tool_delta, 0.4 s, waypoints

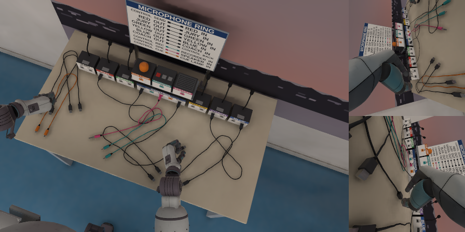R 130 1438 343, 56 69 46, -47 -19 86, 12, tips 21 36 153, 24 81 155, 9 54 93. L -487 1265 530, -13 70 70, -98 0 -19, 12, tips 21 -35 154, 23 -81 155, 8 -54 93. Base. Camera 1477, 7 94 34, 100 -7 0

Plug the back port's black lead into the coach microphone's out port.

R507501506500500500501t500499500i499501499m500500499 L500500500501499501500t500500500i500500500m500500500
